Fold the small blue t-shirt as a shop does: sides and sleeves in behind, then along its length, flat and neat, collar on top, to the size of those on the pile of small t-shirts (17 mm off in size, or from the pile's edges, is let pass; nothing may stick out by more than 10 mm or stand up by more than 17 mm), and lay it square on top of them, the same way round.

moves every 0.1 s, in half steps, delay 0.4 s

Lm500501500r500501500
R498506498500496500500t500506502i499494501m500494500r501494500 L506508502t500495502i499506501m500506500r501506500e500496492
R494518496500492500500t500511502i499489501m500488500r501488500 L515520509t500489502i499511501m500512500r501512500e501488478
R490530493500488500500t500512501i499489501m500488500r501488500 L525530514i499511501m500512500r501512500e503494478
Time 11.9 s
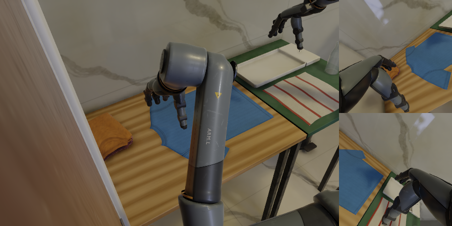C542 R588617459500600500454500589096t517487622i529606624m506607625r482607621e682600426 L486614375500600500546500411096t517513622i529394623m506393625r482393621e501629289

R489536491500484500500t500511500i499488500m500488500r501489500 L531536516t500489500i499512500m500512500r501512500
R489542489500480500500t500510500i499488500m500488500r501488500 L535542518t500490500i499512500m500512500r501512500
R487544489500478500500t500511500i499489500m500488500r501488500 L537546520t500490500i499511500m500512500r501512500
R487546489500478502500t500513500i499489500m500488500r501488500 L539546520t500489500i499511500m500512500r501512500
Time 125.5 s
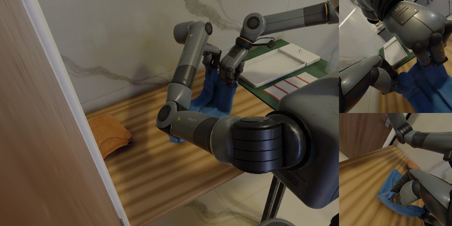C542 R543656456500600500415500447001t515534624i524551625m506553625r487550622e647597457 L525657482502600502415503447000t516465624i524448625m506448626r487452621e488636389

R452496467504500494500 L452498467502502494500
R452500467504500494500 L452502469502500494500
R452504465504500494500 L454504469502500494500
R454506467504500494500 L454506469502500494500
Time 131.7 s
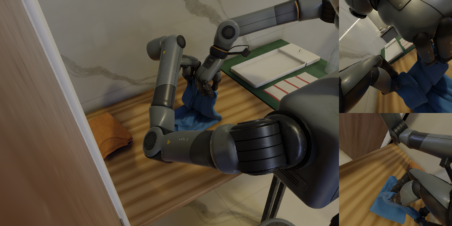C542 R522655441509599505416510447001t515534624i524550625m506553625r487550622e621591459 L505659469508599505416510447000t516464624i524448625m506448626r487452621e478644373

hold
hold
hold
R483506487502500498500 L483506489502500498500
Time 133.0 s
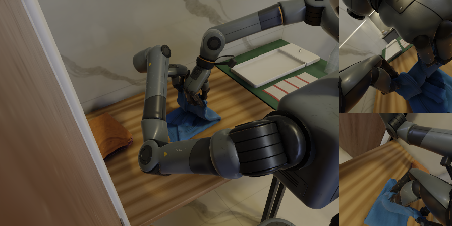C542 R511660434515599508416517448001t515534624i524550625m506553625r487550622e608591457 L494664461514599509417517447000t516464624i524448625m506448626r487452621e475647365

R477524483504500496500 L479522487504500494500
R479526485504500494500 L479522487502500494500
R481526487502500494500 L479522487502500494500
R481526487502500496500 L481522489504500494500
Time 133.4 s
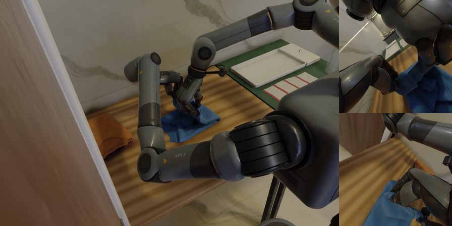C542 R504665430519598511417522448001t515534624i524550625m506553625r487550622e598592454 L488668457518598512417521448000t516464624i524448625m506448626r487452621e474649360

R483526489504500496500 L483522489504500494500
R487526489504500496500 L487522491502500494500
R489526489 L489522491
R489526491 L488522493
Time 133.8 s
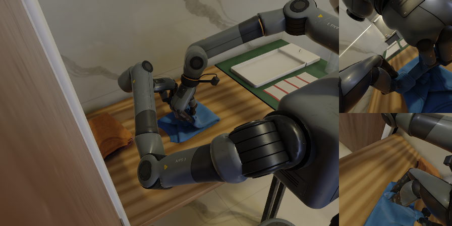C542 R500671427523596513418527449001t515534624i524550625m506553625r487550622e590594450 L484673454522596514418526449000t516464624i524448625m506448626r487452621e474651356

R488526493 L488520495
R490526493 L490522495
R492524494 L492522496
R494524494 L494520496
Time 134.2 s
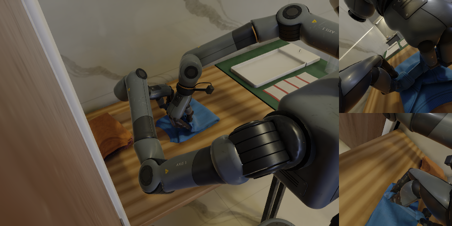C542 R497677425525596515419529449001t515534624i524550625m506553625r487550622e585597447 L481678452525595516419530449000t516464624i524448625m506448626r487452621e475653354

R498514496 L496512498
R500504498
hold
hold
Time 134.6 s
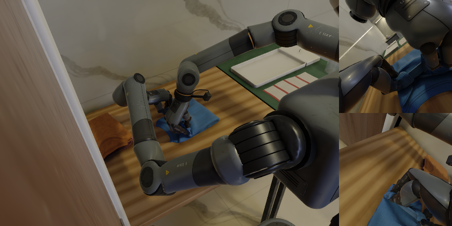C542 R494682423525596515419529449001t515534624i524550625m506553625r487550622e582601445 L479683451525596516419530449000t516464624i524448625m506448626r487452621e475654353

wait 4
L500500500500500502500
R500502500495500510500t506533486i499484492m500492496r500500499 L500500500495500510500t505471487i499517492m500509494r500498500
R502502500489500517500t504516494i500497498m500501499r499507500 L502502500489500517500t503486495i500504497m500499497r499490501
R502502502485500521500t502499499i501511500m500510500r499514500 L502504502487500521500t501503499i501491499m500490498r499485501e488480507
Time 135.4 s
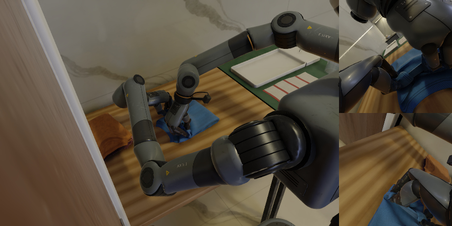C542 R494684423525596515419529449001t515534624i524550625m506553625r487550622e581602445 L478684451525596516419530449000t516464624i524448625m506448626r487452621e475654353

R500502500485500523500t502493500i501514501m500512500r499511500 L502502502487500523500t501509500i501486500m500489499r499485500
R500504498487500521500t502490500i502517500m500511500r499508499 L500502500487500523500t501512501i501487499m500488500
R498504498487500521500i501509499m500506500r499506499 L500502498487500521500i501492500m500493501r499494499
R496504498489500517500t500497500i500502499m500502500 L496502496489500515500t500503501i500498500m500498501
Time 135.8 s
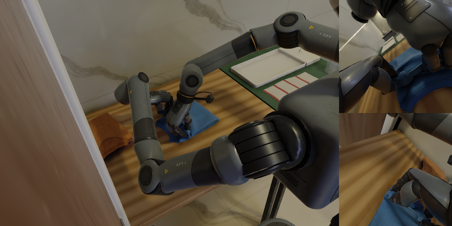C542 R494684423516598510417519448002t515535624i524553625m506555625r487554622e585604448 L478684451516598510417519448001t516463623i524445625m506445625r487447622e475653353

R496504498491500513500m500499500 L496502496493500512500i500501500
R494504496493500512500t500501500i500498500m500499500 L494502496495500510500t500499500m500501500
R490502493493500512500 L492504494496500508500i500501500
R490502493493500510500 L490502493496500508500
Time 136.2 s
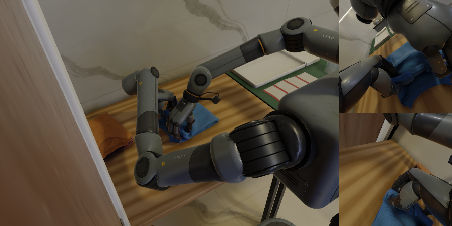C542 R493685422500600500415500447025t517527624i525569625m506567625r486565621e593611452 L477685450500600500415500447025t517474624i525432624m506433624r486434621e473649355

R490502495493500510500 L490500493496500508500
R490500493496500508500 L490500493496500506500
R490500491 L488500493
R489500491 L488500493498500502500
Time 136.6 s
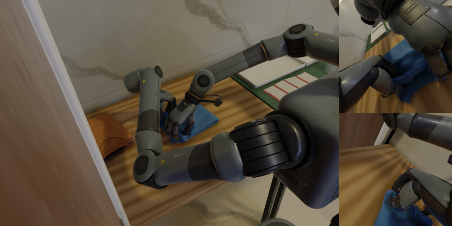C542 R491685421491599495416489447023t517527624i525567625m506566625r486567621e597617453 L475685449493600496416492447023t517473624i525433625m506434625r486433621e472648356

R488500493 L487500491
R488500493498500502500 L487500491500500502500
R488500493 L487500491
R489500491 L486500493
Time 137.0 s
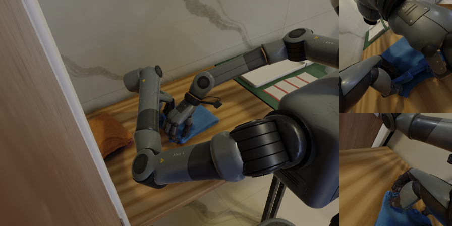C542 R489685420487599492416485448023t517527624i525566625m506566625r486567621e597620453 L473685447490599493416488447023t517473624i525434625m506434625r486433621e471647355

R487498491500500502500 L487500491498500502500
R485500491 L487500491
R487500491500500502500 L487500491
hold
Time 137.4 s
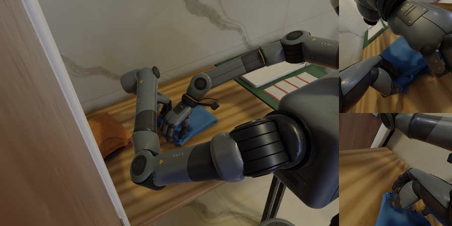C542 R486686418486599491416483448023t517527624i525566625m506566625r486567621e595621452 L470685446488599493416486447023t517473624i525434625m506433625r486433621e470646354

L498500498
R500500500
hold
hold
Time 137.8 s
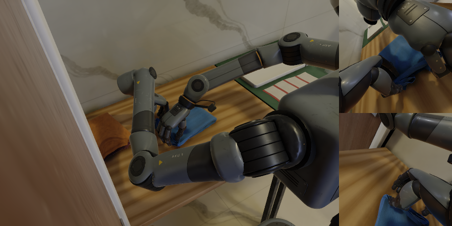C542 R483685416485598491417482448022t517527624i525566625m506566625r486567621e592622450 L467685444488599492416485447023t517473624i525434625m506433625r486433621e470646353

R500494500 L500494500
R500486500 L500486500
R500482500 L500482500
R502482500 L500482498
R502480500 L500480498
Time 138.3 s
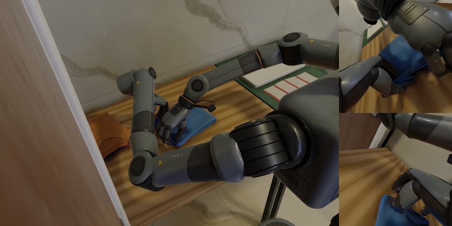C542 R483686416485598491417482448022t517527624i525566625m506566625r486567621e592622450 L467685444488599492416485447023t517473624i525434625m506433625r486433621e470646353

R500478500 L500478500
R500478500 L500478500
R502478496 L498476500
R507476490 L494474500
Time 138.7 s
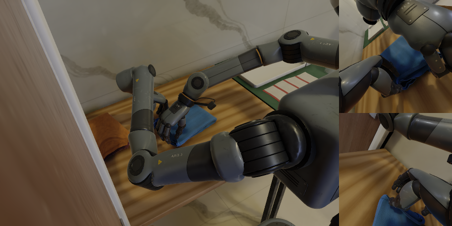C542 R483682416485598491417482448022t517527624i525566625m506566625r486567621e592620451 L467682444488599492416485447023t517473624i525434625m506433625r486433621e469645353

R511472485 L488474497
R517472477 L482472495
R522472467 L476470495
R526468462 L470468494
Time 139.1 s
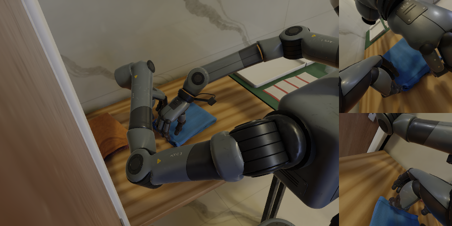C542 R483677416485598491417482448022t517527624i525566625m506566625r486567621e593617451 L467677444488599492416485447023t517473624i525434625m506433625r486433621e468643353

R529466456 L466468494
R531466452 L464466492
R531468454 L464466492
R520480471 L478478495
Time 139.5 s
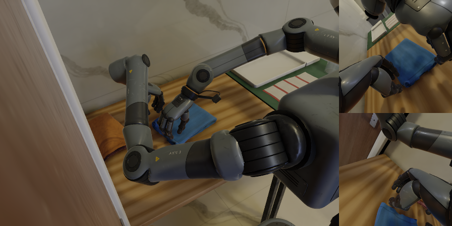C542 R487671411485598491417482448022t517527624i525566625m506566625r486567621e595610453 L463671443488599492416485447023t517473624i525434625m506433625r486433621e467640354

hold
hold
L500502502
R502500500 L502502500
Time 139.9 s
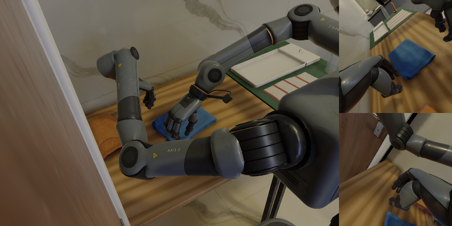C542 R493664401484598491417482448022t517527624i525566625m506566625r486567621e597600454 L455664441488599492416486447023t517473624i525434625m506433625r486433621e465636355

R510500509 L510510499
R517500519 L518520499500498502500
R523500525 L522524501
R524500530 L522524501500498500500
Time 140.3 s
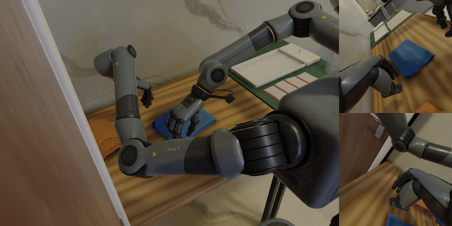C542 R494663400485598491417482448022t517527624i525566625m506566625r486567621e597599454 L454663441488599492416486447023t517473624i525434625m506433625r486433621e465635355

R526500532500502498500 L518524499
R530502534 L514524497500498500500
R532502536 L512524497
R534502540 L510524499500498500500
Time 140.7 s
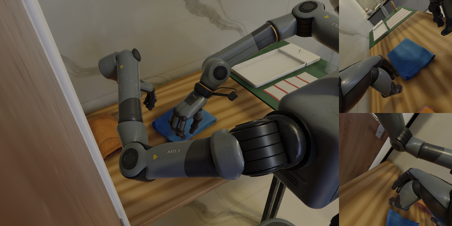C542 R497663403485598491417482448022t517527624i525566625m506566625r486567621e601599456 L457666441487599492417485447023t517473624i525434625m506433625r486433621e465638354

R536502542500502500500 L508524500
R535502544 L506526498500498500500
R538502542 L502526498
R537502544500502498500 L500526498
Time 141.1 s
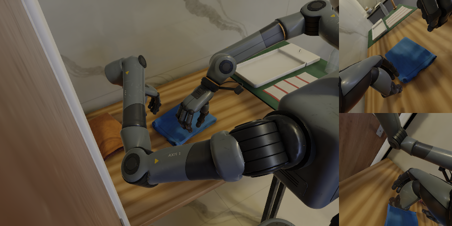C542 R504663411485599491416483449022t517527624i525566625m506566625r486567621e609601458 L461672441487599492418485446023t517473624i525434625m506433625r486433621e466641352

R537500544 L498524498
R539502544 L498524498
R539502546 L496520498
R537502546 L496518496
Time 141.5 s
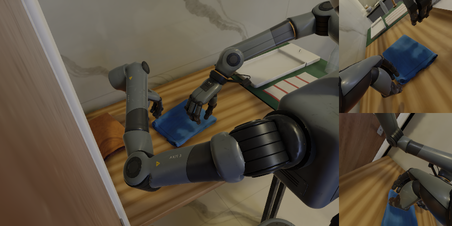C542 R512664420485598491416483449022t517527624i525566625m506566625r486567621e620603460 L462678440487599491418485444023t517473624i525434625m506433625r486433621e467643351

R537502544500502498500 L496516496
R536502542 L494514496
R536502540 L494512496
R534502540 L496512498
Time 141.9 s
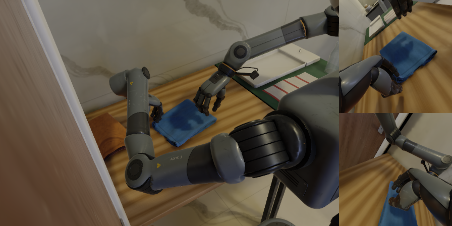C542 R520664431485599492415483450022t517527624i525566625m506566625r486567621e631605460 L461683440487599491418485445023t517473624i525434625m506433625r486433621e468645350

R532502538500502498500 L498510498
R530502536 L498510498
R528502534 L498508500
R526500532 L500508500
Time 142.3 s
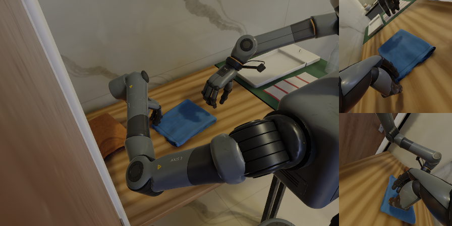C542 R529665440486599492414484451022t517527624i525566625m506566625r486567621e640606459 L460686439487599491418485444023t517473624i525434625m506433625r486433621e468645349

R522500527
R517502521
R509502513
hold
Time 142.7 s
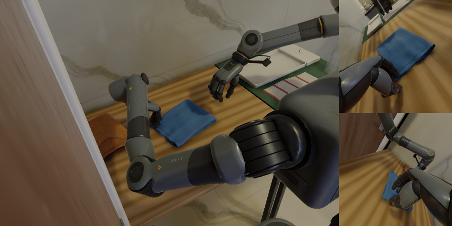C542 R536665448487599492414484452022t517527624i525566625m506566625r486567621e646607458 L460688439487599491418485444023t517473624i525434625m506434625r486433621e469646349

hold
hold
Li500499501
L498504498500500500500
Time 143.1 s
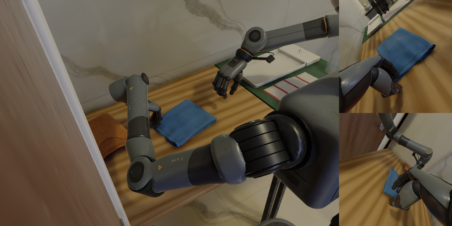C542 R540665453487599492414484452022t517527624i525566625m506566625r486567621e649607457 L460688439487599492418485444022t517473624i525434624m506434625r486433621e469646349

R498500500 Li500498501
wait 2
Li500498500
hold
L498504500m500499500
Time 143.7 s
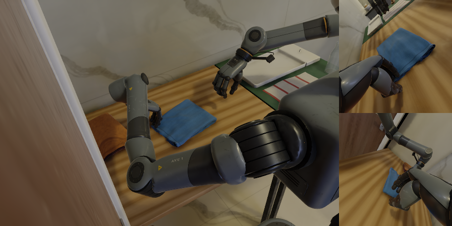C542 R540665453487599492414485452022t517527624i525566625m506566625r486567621e649607457 L460688439488599492418485444022t517473624i525434625m506434625r486433621e469646349

L500488500
L504472498
L506462498
R500500500502502500500 L506462500i500501500m500501500
L502476500
R500500500500500500500
